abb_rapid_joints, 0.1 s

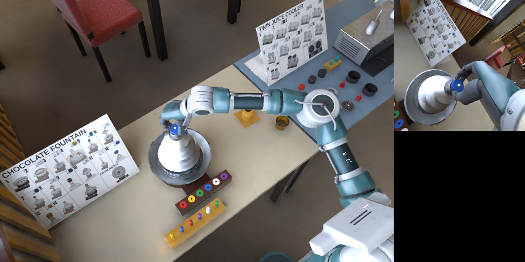R joints 111 16 -104 70 96 -57 27, 668 58 310, -2 -1 -100, 87 49 -2, 32, tips 15 24 124, 24 70 125, 6 72 125, -10 43 56, -22 42 51. Torso joints 605. Base. Camera 161 302 1222, 43 -28 -86, -59 -81 -3
MoveAbsJ [111.1,16.4,-103.5,70.5,95.9,-57.2,26.6], vmax, fine, tool0;
g_MoveTo 31.6;
Set_thumb [14.8,24.3,124.4];
Set_index [23.9,70.1,125.3];
Set_middle [6.1,71.7,124.6];
Set_ring [-10.1,43.0,56.2];
Set_little [-22.0,42.0,50.9];
Set_torso [605.3];
Set_base [0.0,0.0,0.0];

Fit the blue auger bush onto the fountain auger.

MoveAbsJ [110.4,16.7,-103.8,71.4,95.0,-56.4,27.4], vmax, fine, tool0;
g_MoveTo 16.2;
Set_thumb [14.9,30.1,122.9];
Set_index [23.4,66.8,124.1];
Set_middle [6.0,68.3,123.6];
Set_ring [-10.2,43.2,56.0];
Set_little [-21.7,42.1,51.0];
Set_base [0.2,-0.1,0.0];
